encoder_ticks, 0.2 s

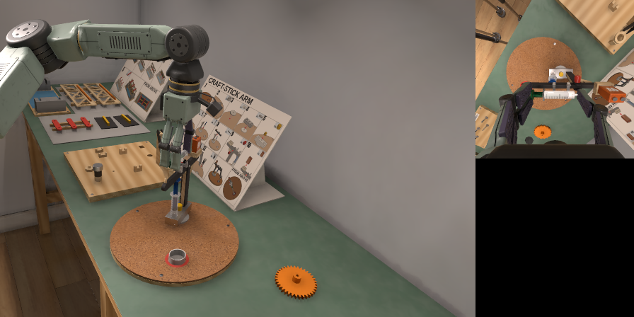R joints -42 114 72 109 62 99 -4, 626 -135 186, 0 1 -100, 93 36 0, 79. Torso joints 607. Base. Camera 82 -665 560, 74 51 -44, 61 -78 13
1573,3340,2862,3283,2751,3172,2006,79,607,0,0,2048

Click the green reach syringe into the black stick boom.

1572,3336,2866,3287,2755,3167,2004,69,607,0,0,2048
